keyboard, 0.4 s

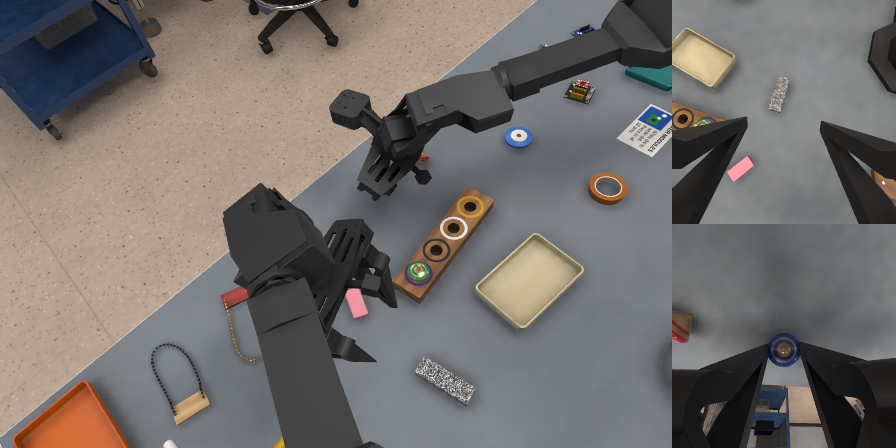R -23 659 499, -31 93 21, -56 0 -83, 28. L -33 541 206, 45 87 -21, -39 -2 -92, 66. Camera 1541, -12 84 54, 99 14 0

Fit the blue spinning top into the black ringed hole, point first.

R> d1 r11 x10
